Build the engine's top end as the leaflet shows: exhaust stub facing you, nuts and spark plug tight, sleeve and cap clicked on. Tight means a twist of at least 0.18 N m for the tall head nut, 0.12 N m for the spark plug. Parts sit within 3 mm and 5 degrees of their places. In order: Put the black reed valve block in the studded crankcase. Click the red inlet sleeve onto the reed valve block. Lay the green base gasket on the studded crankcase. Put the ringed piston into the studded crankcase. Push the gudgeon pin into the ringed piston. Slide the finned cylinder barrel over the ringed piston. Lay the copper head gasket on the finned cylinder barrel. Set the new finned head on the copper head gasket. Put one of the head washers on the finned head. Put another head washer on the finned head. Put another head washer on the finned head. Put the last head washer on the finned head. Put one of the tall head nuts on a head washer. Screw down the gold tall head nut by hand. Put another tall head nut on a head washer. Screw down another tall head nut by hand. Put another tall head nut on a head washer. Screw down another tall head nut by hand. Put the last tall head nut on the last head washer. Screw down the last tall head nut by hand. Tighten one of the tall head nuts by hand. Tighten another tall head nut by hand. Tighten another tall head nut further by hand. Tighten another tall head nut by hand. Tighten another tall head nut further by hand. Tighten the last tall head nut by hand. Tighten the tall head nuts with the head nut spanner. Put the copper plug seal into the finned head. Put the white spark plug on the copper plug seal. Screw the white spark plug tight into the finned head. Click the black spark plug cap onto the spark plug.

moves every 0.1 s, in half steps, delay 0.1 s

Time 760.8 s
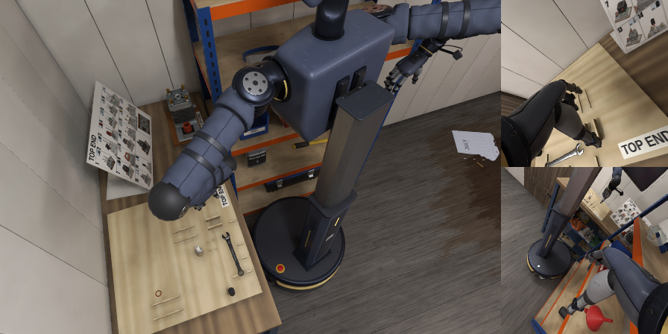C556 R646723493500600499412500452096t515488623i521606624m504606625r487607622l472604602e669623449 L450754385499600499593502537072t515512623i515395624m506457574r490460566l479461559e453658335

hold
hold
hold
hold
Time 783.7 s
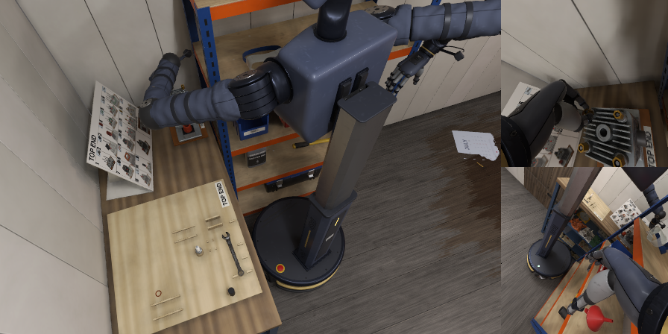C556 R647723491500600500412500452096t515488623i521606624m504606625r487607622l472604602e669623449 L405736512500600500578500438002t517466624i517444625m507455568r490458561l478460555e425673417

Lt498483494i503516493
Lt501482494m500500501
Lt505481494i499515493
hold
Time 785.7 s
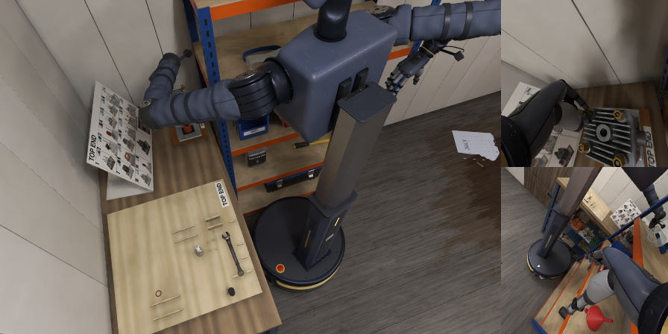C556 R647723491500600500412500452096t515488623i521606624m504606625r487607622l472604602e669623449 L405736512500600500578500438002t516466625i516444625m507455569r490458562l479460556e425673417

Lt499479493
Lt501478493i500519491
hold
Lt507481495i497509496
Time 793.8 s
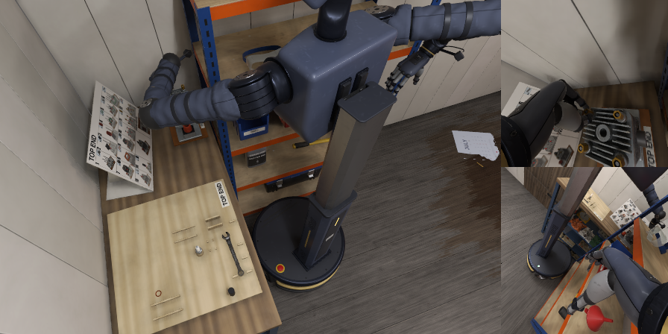C556 R647723491500600500412500452096t515488623i521606624m504606625r487607622l472604602e669623449 L405736512500600500578500438002t517467624i516444626m507455568r490459561l479459556e425673417

Lt499481494i504520492m500500501r500500501
hold
Lt500480493
hold
Lt501479493
hold
Lt498500500i504500500
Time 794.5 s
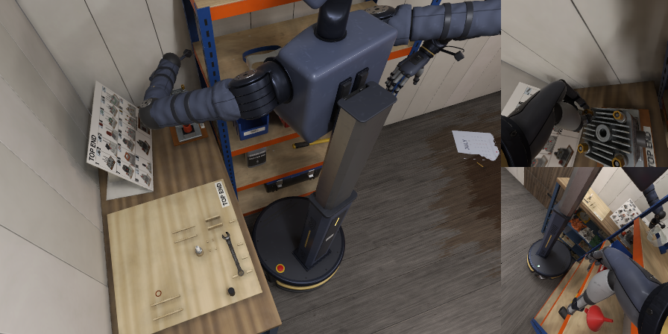C556 R647723491500600500412500452096t515488623i521606624m504606625r487607622l472604602e669623449 L405736512500600500578500438002t514466624i516444626m507455569r490459562l478459556e425673417

Lt497503500i505497500
Lt497504500i504496500
Lt500503500i500497500
Lt503502500i497498500
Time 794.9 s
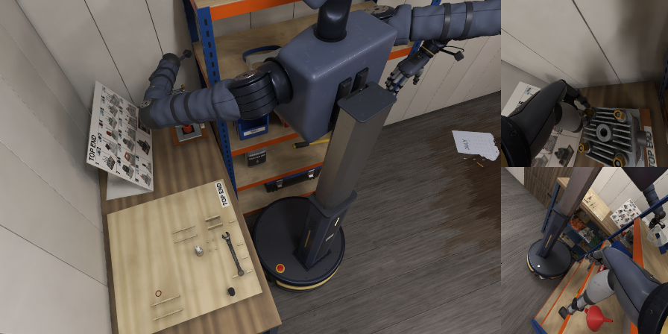C556 R647723491500600500412500452096t515488623i521606624m504606625r487607622l472604602e669623449 L404736512500600500578500438007t512469625i521441626m507455569r490459562l478459556e425673417

Lt505501500i495499500
Lt505501500
Lt503496499i498505499
Lt501487497i501513497
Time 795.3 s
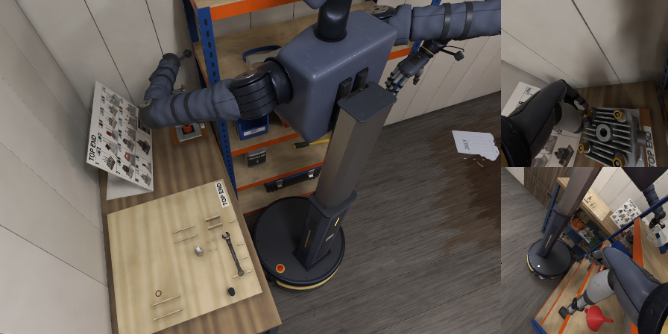C556 R647723491500600500412500452096t515488623i521606624m504606625r487607622l472604602e669623449 L404736512500600500578500438009t517471625i516439626m507455569r490459562l478459556e425673417

Lt500480495i503520494
Lt497481494i504521493
Lt497481494
Li501518492
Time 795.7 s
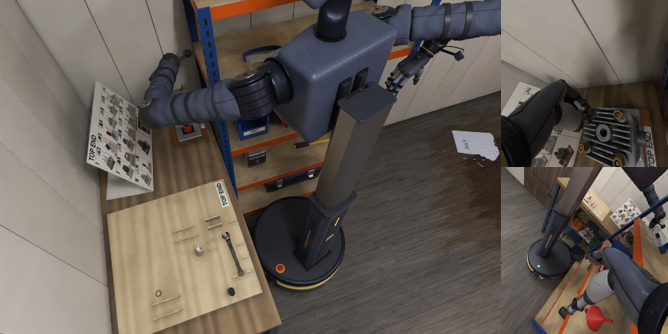C556 R647723491500600500412500452096t515488623i521606624m504606625r487607622l472604602e669623449 L404736512500600500578500438001t514467624i523446626m507455569r490459562l478459556e425673417

Li494512494
Li494507496
Li497510495
Li500513494
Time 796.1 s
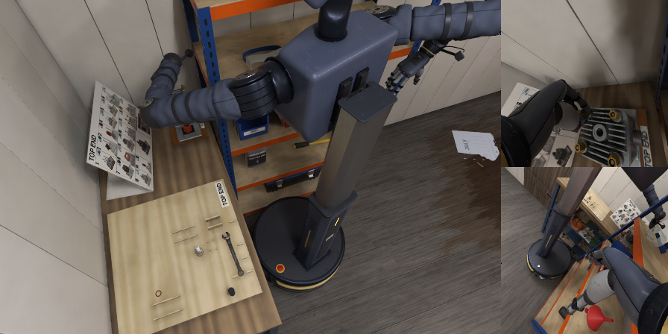C556 R648723492500600500412500453096t515488623i521606624m504606625r487607622l472604602e669623448 L406736513500600500578500437000t505463623i518450624m507455569r490459562l478459556e425674417

Lt509484495
hold
L485498489t512483495i502511495
R498498499 Lt511491498i502504498
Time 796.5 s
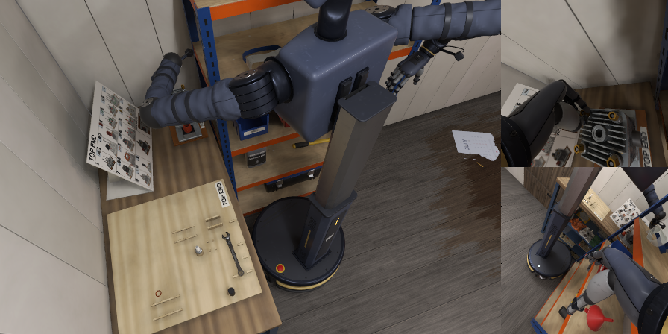C556 R648723492500600500412500453096t515488623i521606624m504606625r487607622l472604602e669623448 L406736514500600500578500437000t505464623i517450624m507455569r490459562l478459556e426674417

Lt508502500i502494500
Lt504506500i501490501
R497498497 L490498492
L495500495
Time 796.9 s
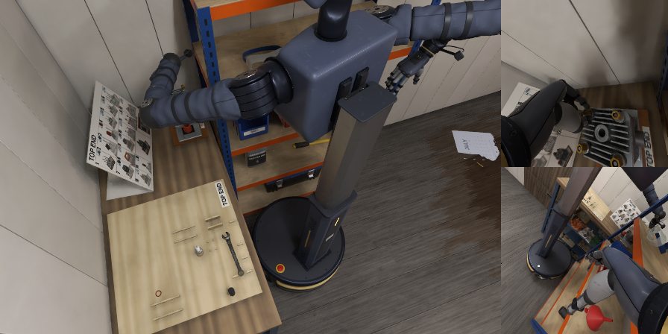C556 R647723492500600500412500452096t515488623i521606624m504606625r487607622l472604602e669623449 L405736512500600500578500438005t514469624i519441625m507455569r490459562l478459556e425673417

hold
hold
R502502500 L503500503
Lt501499500i497498500m500501504r500500502l500501501
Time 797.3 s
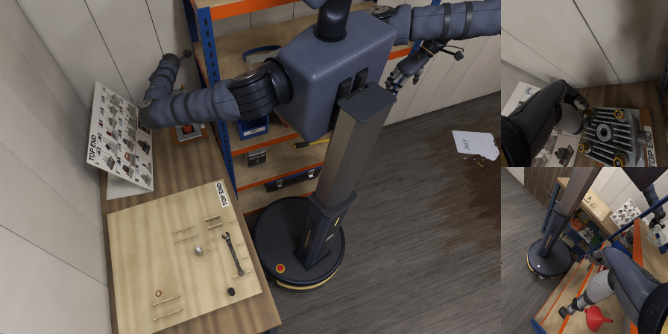C556 R647723492500600500412500452096t515488623i521606624m504606625r487607622l472604602e669623449 L404736512500600500578500438008t514471624i519440625m507455569r490459562l478459556e425673416

Lm499501505l500500502
L497500497r500500502l500500502
Li499499500r500500502l500500501
hold
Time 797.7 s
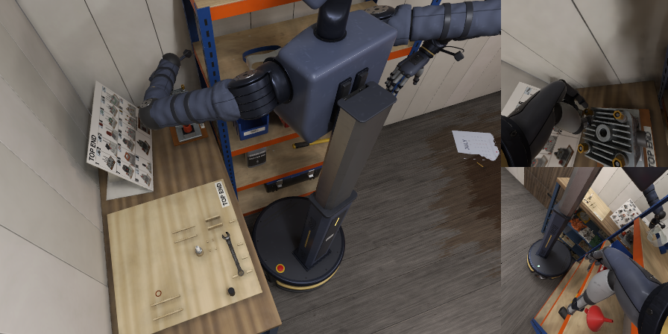C556 R647723491500600500412500452096t515488623i521606624m504606625r487607622l472604602e669623449 L404736512499600500578500438008t514470624i516438625m506456574r490459564l478460558e425673417

Lr500501501
Lr500501501l501501501
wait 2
Lt500496500i500504500
hold
Li500505500
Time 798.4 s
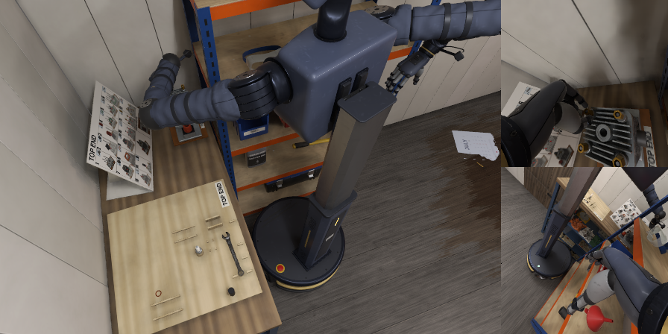C556 R647723491500600500412500452096t515488623i521606624m504606625r487607622l472604602e669623448 L404736512500600500578500438008t515470624i515437625m506456574r490460566l479461560e425673417

Lt501502500i501505500
Li501505500
Lt502484495i503515494m500500499r500500499l500500499
Lt505461482i508536478m500500497r500500497l500500498
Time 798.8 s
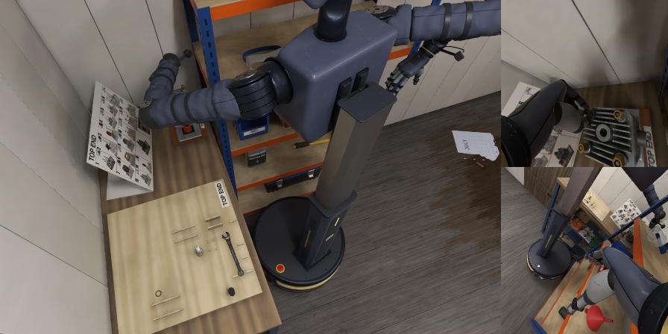C556 R647723491500600500412500452096t515488623i521606624m504606625r487607622l472604602e669623448 L404736512499600500578500438005t515469624i516443626m506456574r490460566l479461560e425673417

Lt509447463i512548457l501500497
L502498500t510446460i513548455m500500497r500500497
Li514549455m500500497r500500497l501499498
Lt509450462i514552454m500500497r500500497l500500498
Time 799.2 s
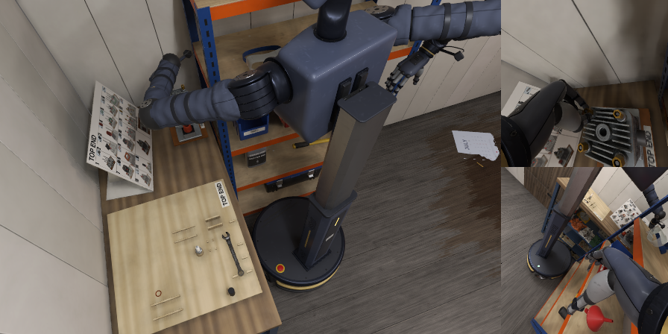C556 R647723491500600500412500452096t515488623i521606624m504606625r487607622l472604602e669623449 L405737512500600499578500438000t515463623i516443624m506456571r490460563l479461557e425674417

Lt509453464m500500497r500500497l500500498
Lt509454465i515555453m500500497r500500497l500500498
hold
Lt509453465m500500497r500499498l500499498
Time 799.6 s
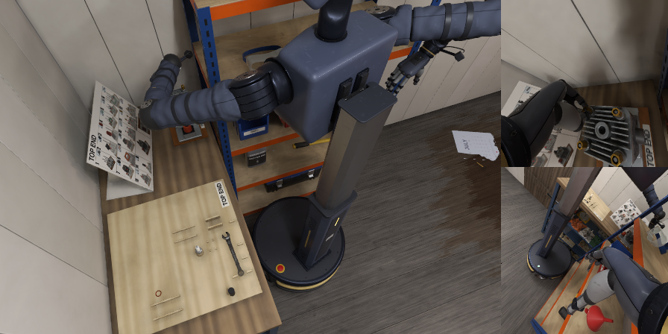C556 R647723491500600500412500452096t515488623i521606624m504606625r487607622l472604602e669623448 L405737511500600499578500438000t515461622i516440624m506456567r490460559l479460554e425674416

hold
Lm500500497r499499498l500499498
hold
hold
Lm500499499r500498499l500499499
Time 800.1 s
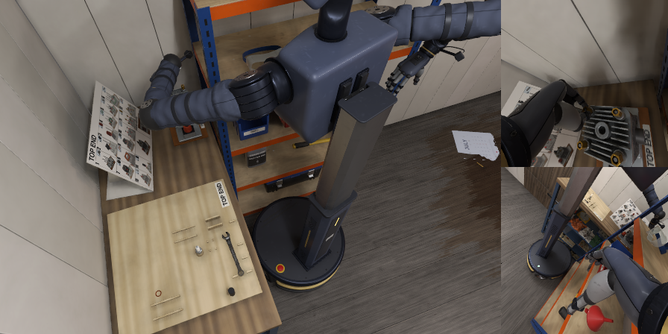C556 R647723491500600500412500452096t515488623i521606624m504606625r487607622l472604602e669623448 L405737511500600500578500438000t515461622i516440624m506456563r490459557l478459551e425674416

L493496506500502500500
L493496506500512500500
L493496506500522500500
L493496504502528500500e491486488
L493496504502526500500e491484490
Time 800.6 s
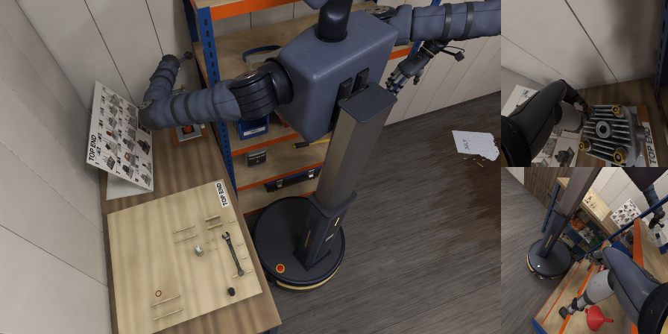C556 R647723491500600500412500452096t515488623i521606624m504606625r487607622l472604602e669623449 L405737511500600499573500431000t515461622i516440624m506455562r490457556l478458550e425673415

L493496506500516500500
hold
L493496506
hold
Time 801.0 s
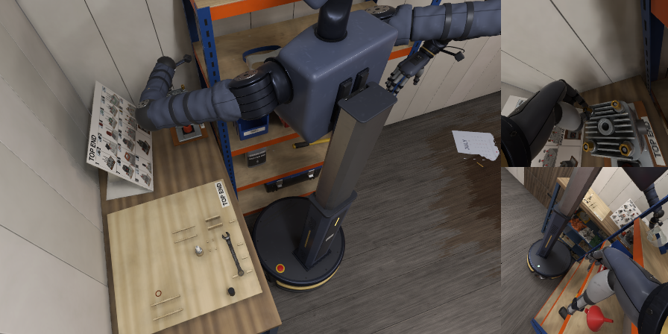C556 R647723491500600500412500452096t515488623i521606624m504606625r487607622l472604602e669623449 L405737511500600499564500423000t515461622i516440624m506455562r490457556l478458550e424671414

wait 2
L493496506500510500500
L493496506500522500500
L491496506502528500500
L491496506502526500500
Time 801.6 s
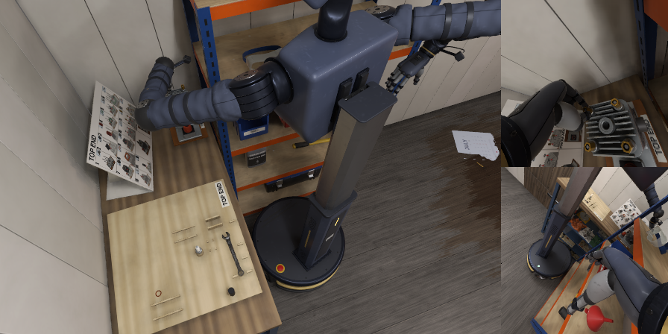C556 R647723491500600500412500452096t515488623i521606624m504606625r487607622l472604602e669623449 L405737511500600499557499418000t515461622i516440624m506455562r490457556l478458550e424671413

L493496506500516500500
hold
hold
hold
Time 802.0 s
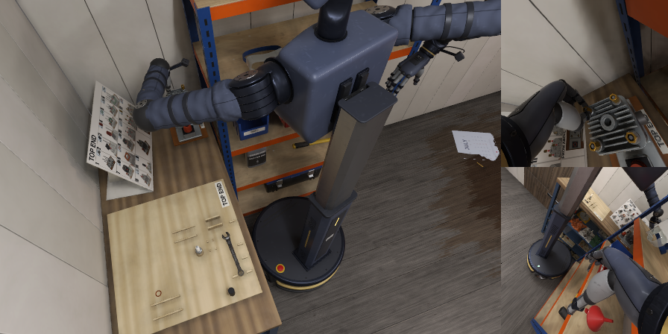C556 R647723491500600500412500452096t515488623i521606624m504606625r487607622l472604602e669623449 L405737511500600499547499412000t515461622i516440624m506455562r490457556l478458550e423670412

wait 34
L493496506500512502500
L493496506500524502500
L493496506500528500500
L491496506502526500500
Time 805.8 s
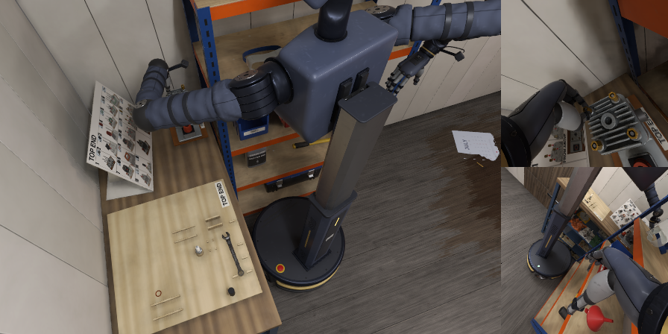C556 R647723491500600500412500452096t515488623i521606624m504606625r487607622l472604602e669623449 L405737511500600499539500408000t515461622i516440624m506455562r490457556l478458550e423669412

L493496506502516500500
hold
hold
hold
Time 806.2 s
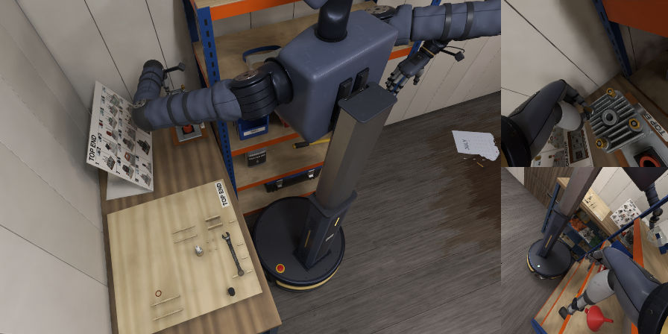C556 R647723491500600500412500452096t515488623i521606624m504606625r487607622l472604602e669623449 L405737511500600500527500404000t516461622i516440624m506455562r490457556l478458550e423669411

L494496508500512500500
L494496508500524500500t507454466i514555452
L494496508500528502500
L494496508500526502500t509455464i513551458
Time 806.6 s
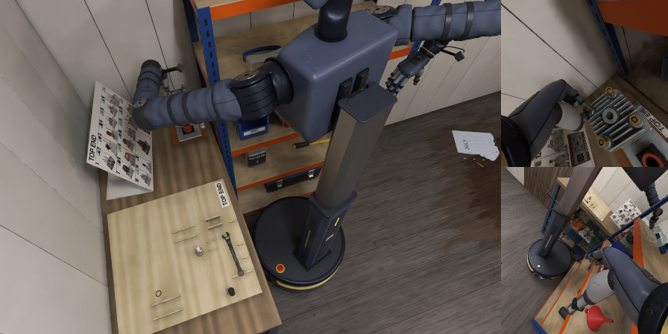C556 R647723491500600500412500452096t515488623i521606624m504606625r487607622l472604602e669623449 L405737511500600500519500402000t516457621i516443623m506455562r490457556l478458550e423669412

L496496507500516500500
hold
hold
hold
